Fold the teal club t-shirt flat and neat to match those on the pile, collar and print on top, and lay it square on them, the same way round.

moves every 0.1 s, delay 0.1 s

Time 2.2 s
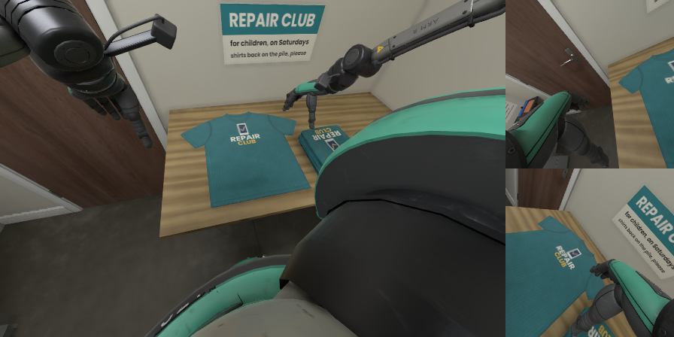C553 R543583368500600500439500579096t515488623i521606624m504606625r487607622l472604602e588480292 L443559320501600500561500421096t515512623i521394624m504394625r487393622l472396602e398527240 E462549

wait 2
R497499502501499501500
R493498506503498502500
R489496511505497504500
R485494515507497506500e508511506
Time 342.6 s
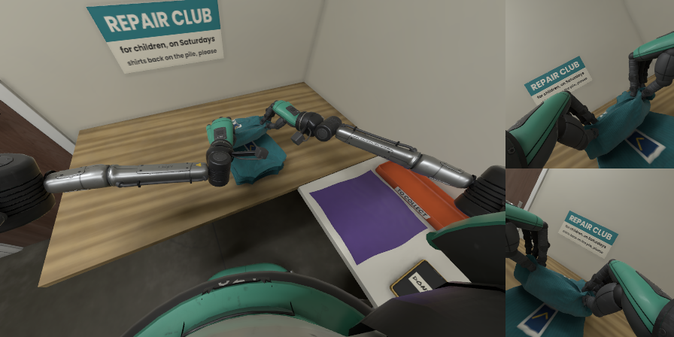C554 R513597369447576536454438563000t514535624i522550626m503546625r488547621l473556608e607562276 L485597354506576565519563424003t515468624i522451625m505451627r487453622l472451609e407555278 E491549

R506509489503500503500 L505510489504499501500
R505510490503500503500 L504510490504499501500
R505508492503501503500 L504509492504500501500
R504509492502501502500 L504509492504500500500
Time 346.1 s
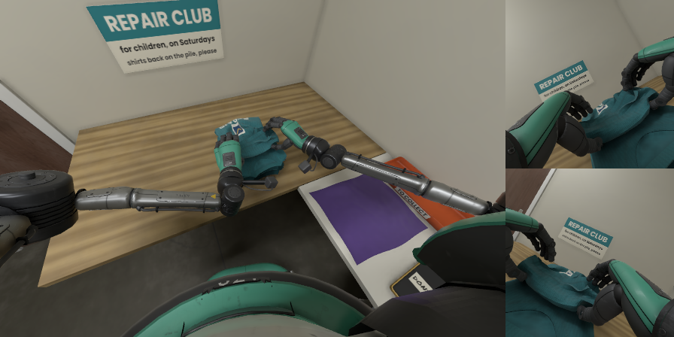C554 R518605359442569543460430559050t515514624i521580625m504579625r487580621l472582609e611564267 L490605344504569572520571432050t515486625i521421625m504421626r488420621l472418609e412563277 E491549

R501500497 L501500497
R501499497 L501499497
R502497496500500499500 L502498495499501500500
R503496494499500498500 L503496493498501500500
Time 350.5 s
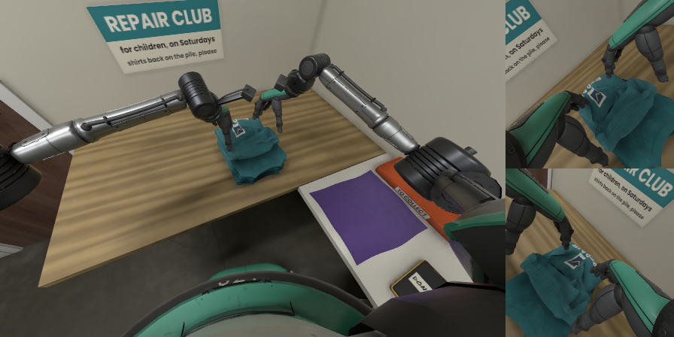C554 R515595367493599484430507571096t515490624i521604625m504604625r487605622l473600605e587562294 L483595350516599495510493401096t515511623i521396625m504395625r487395622l473398604e405547280 E491549

R501513497 L501513497
R501513497 L501513497
R502512497 L502512496
R502511497 L502511496
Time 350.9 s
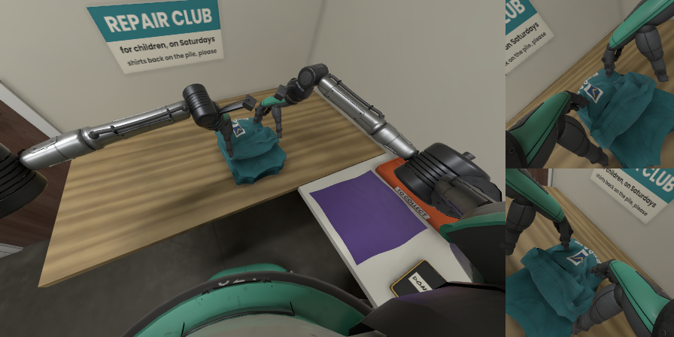C554 R515600366493599484430507571096t515490624i521604625m504604625r487605622l473600605e587564292 L484600349516599495510493401096t515511623i521396625m504395625r487395622l473398604e406549279 E491549

R501509497 L502510496
R501508496 L501509496
R502508496 L501507497
R502506497 L501505497
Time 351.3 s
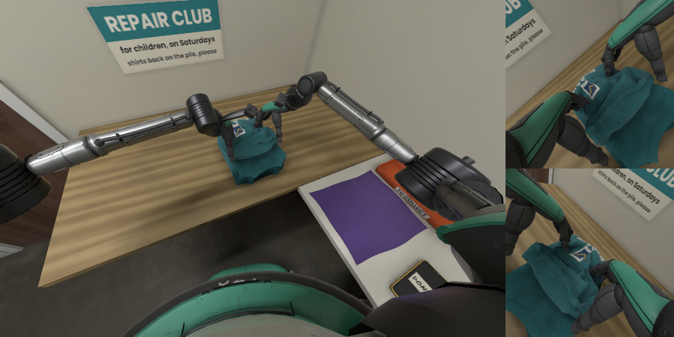C554 R515604364493599485430506571096t515490624i521604625m504604625r487605622l473600605e588565291 L484604348516599495510493401096t515511623i521396625m504395625r487395622l473398604e406551279 E491549

R501504497 L502504497
R501502498
hold
hold
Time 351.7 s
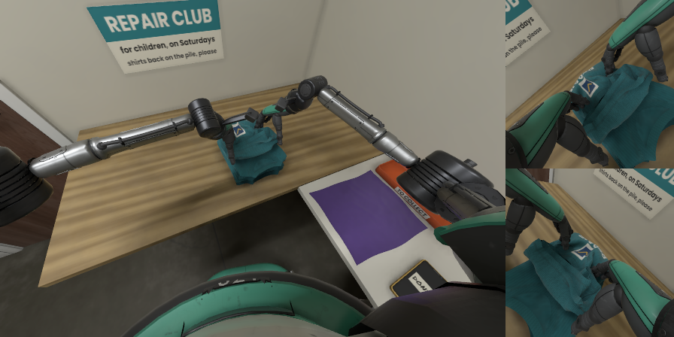C554 R516605363493599485430506571096t515490624i521604625m504604625r487605622l473600605e589566290 L485606347516599495510493401096t515511623i521396625m504395625r487395622l473398604e406552278 E491549

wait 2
R500502498 L501502498
R501504497499499500500 L501504497500501500500
R502505495 L502505495
R502505494 L502504494
R503504493 L503504492
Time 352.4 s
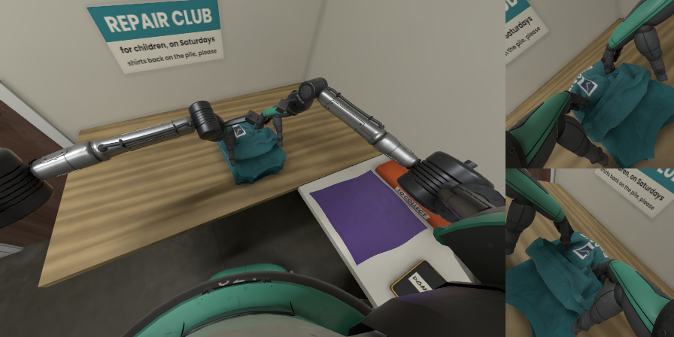C554 R516607362493598484430507571096t515490624i521604625m504604625r487605622l473600605e590566289 L485607346516599495509493401096t515511623i521396625m504395625r487395622l473398604e406553278 E491549

R504503491e509498495 L504503492
R505501489 L505501491
R506501487 L505501489
R507501487 L505501488e499499500
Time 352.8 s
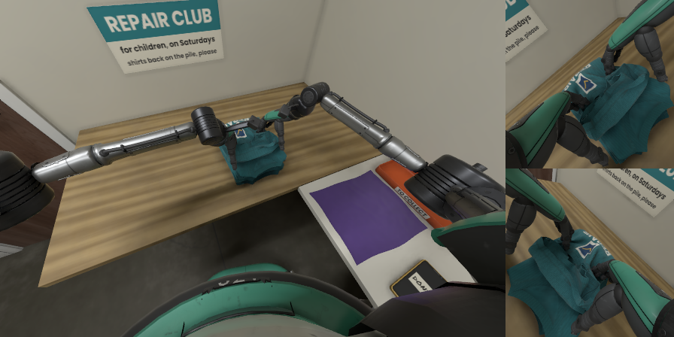C554 R518608359494598484430507571096t515490624i521604625m504604625r487605622l473600605e593566287 L487608343516599495509493401096t515511623i521396625m504395625r487395622l473398604e406554277 E491549

R507501486 L505501487
R506501485 L506500488
R506500485 L506501488
R506500486 L506501488
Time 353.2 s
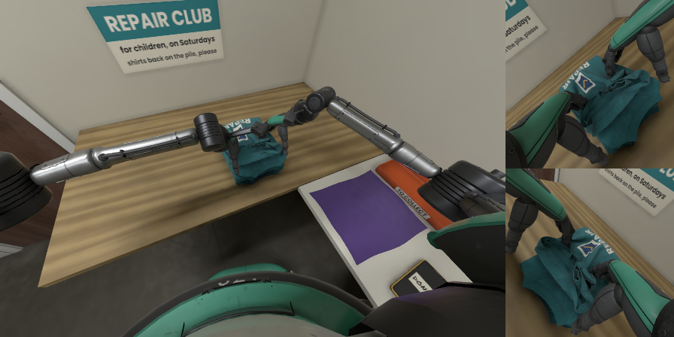C554 R520608354493598484430507571096t515490624i521604625m504605625r487605622l473600605e598566283 L489608338516599495509493401096t515511623i521396625m504395625r487395622l473398604e405554277 E491549

R506500487 L505501488m500501501
R506501488 L505501489
R505501489 L504501490
R504501490 L504501491
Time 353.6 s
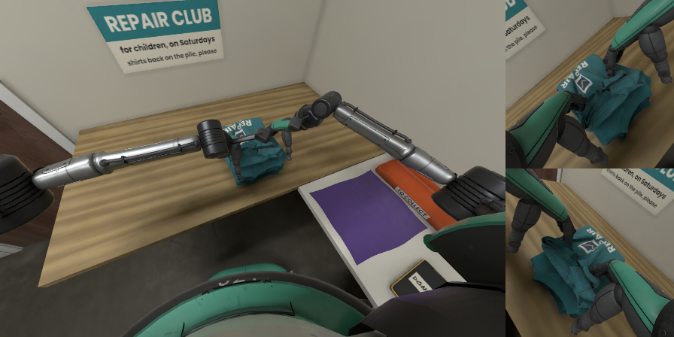C554 R523609348493598484430507571096t515490624i521604625m504605625r487605622l473600605e602565279 L491609334516599495509493401096t515511623i521396625m504395625r487395622l473398604e405555277 E491549

R504501491 L504501492
R504500493 L504501493m501502500
R503500494 L503501494r500501500
hold
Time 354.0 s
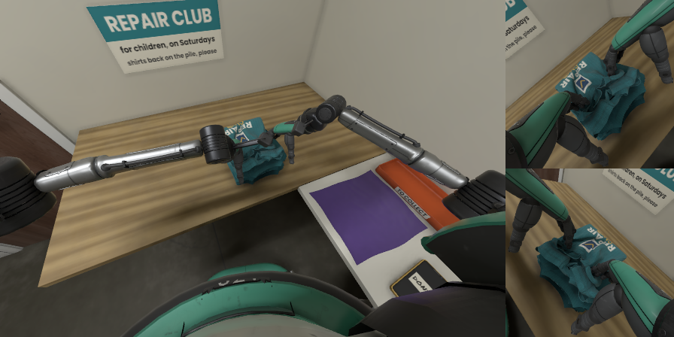C554 R524609345493598484430507571096t515490624i521604625m504605625r487605622l473600605e605564277 L492609330516599495509493401096t515511623i521396625m504395626r487395622l473398604e406556277 E491549

Lm500502500
R500500500
hold
hold
hold
Lm499502500
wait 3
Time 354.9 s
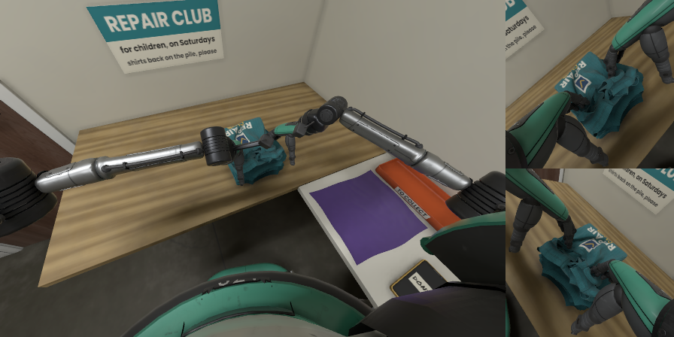C554 R525609344493598484430507571096t515490624i521604625m504605625r487605622l473600605e605564276 L493609330516599495509493401096t515511623i521396625m504396626r487395622l473398604e406556277 E491549

hold
hold
Lm500501501
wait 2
R502499497 L501499497
R503499495 L502499495
R504499493 L503499493
R504499492 L504499492
R504499491 L505499491m500502500
